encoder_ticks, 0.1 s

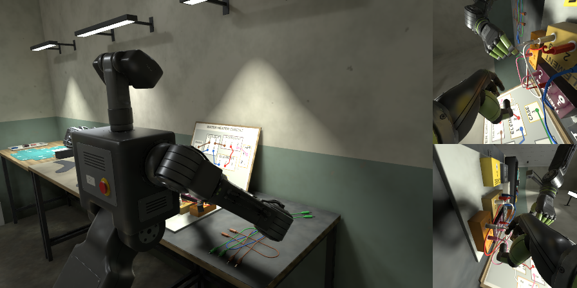R joints 49 25 -75 116 25 -43 -27, 430 99 94, 73 25 -63, -25 96 9, 12, tips 18 28 107, 18 67 108, 7 44 75, -10 40 66, -21 39 59. L joints 80 82 -104 124 28 4 -22, 469 223 161, 89 -14 -44, 9 99 -13, 12, tips 17 -28 106, 17 -66 108, 6 -43 74, -10 -40 67, -21 -39 60. Torso joints 406. Base. Camera -388 -733 564, 72 66 -21, 67 -74 -4
2605,2330,1193,3366,2338,1555,1738,12,18,28,107,18,67,108,7,44,75,-10,40,66,-21,39,59,2963,2983,859,3454,2372,2098,1800,12,17,-28,106,17,-66,108,6,-43,74,-10,-40,67,-21,-39,60,406,0,0,2048

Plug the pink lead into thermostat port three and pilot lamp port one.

2674,2350,1211,3404,2440,1504,1746,12,18,28,107,17,66,107,6,44,74,-10,40,66,-21,39,59,3184,2973,660,3476,2300,2070,1913,12,17,-27,106,17,-66,108,6,-43,75,-10,-41,67,-21,-39,59,406,0,0,2048
